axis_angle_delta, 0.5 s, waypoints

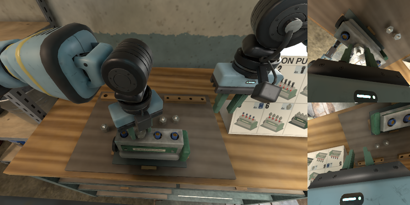R 421 -171 210, 0 0 -100, -1 100 0, 28. L 374 52 148, 0 -1 -100, 51 -86 1, 38. Base. Head 3 48. Camera 195 5 472, 67 4 -74, 6 -100 0

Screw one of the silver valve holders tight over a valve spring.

right position: 0.0 0.0 0.0; rotation: 0.36 -0.15 -0.92 0.9
left position: 0.0 0.0 0.0; rotation: 0.00 0.01 1.00 63.6
base: 0.0 0.0 0.0
